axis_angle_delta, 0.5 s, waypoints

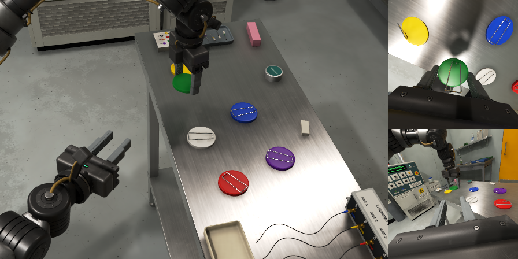R 473 260 158, -3 100 -9, 100 3 0, 33. L 456 574 81, 0 -1 -100, 87 -49 0, 68. Camera 922 -295 948, -31 61 -73, 87 50 5

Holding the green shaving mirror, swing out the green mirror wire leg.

right position: 0.0 0.0 0.0; rotation: 0.40 0.40 0.82 0.1
left position: 0.0 1.5 -6.6; rotation: 0.10 0.02 -0.99 4.5; gripper: 5.8
